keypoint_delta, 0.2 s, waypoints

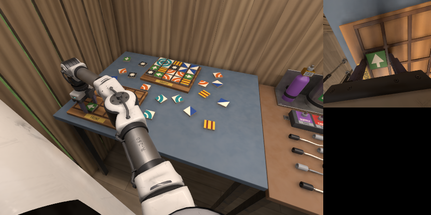R -363 570 564, 0 100 0, 34 0 94, 64. Base. Head 34 46. Camera 604, 0 72 70, 100 0 0

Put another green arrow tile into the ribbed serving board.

R500500500499501496501500505 B500500500
